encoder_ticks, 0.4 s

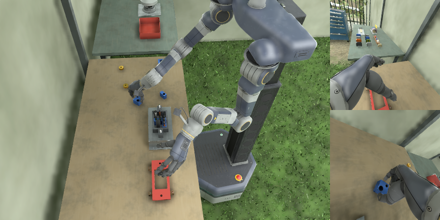R joints 12 38 -63 75 -3 -96 91, 535 -112 41, -1 0 -100, 68 -73 0, 30, tips 15 16 124, 15 77 125, 7 44 74, -10 40 66, -21 39 60. L joints 23 7 -3 119 -13 -68 74, 500 381 222, 74 -12 -66, -19 -98 -3, 96, tips 15 12 123, 21 -106 124, 4 -106 125, -13 -107 122, -28 -104 102. Torso joints 684. Base. Camera 572 900 1154, -12 -62 -77, -98 20 -1
2187,2484,1332,2898,2009,960,3082,30,15,16,124,15,77,125,7,44,74,-10,40,66,-21,39,60,2315,2128,2012,3398,1898,1277,2885,96,15,12,123,21,-106,124,4,-106,125,-13,-107,122,-28,-104,102,684,0,0,2048

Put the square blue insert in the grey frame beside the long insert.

2185,2475,1330,2883,2002,979,3089,8,15,23,124,15,67,125,6,44,74,-10,41,66,-21,39,60,2315,2128,2012,3398,1897,1278,2885,96,15,12,123,21,-106,124,4,-106,125,-13,-107,122,-28,-104,102,684,0,0,2048
